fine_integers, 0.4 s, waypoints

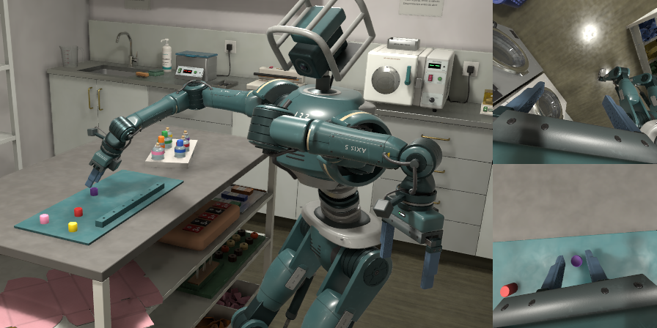R 577 -439 56, 41 -30 -86, -58 -81 1, 39. L 164 571 203, 0 0 -100, 0 -100 0, 110. Base. Camera 817 1320 706, -38 -87 -32, -92 39 4
57725,-43901,5578,27419,-8809,7417,3891,16378,57105,20311,31415,-3,-2,11000,0,0,0

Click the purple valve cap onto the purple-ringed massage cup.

57687,-43923,3010,27419,-8809,7415,3891,16368,57105,20318,31415,-2,-3,11000,-12,-14,-1
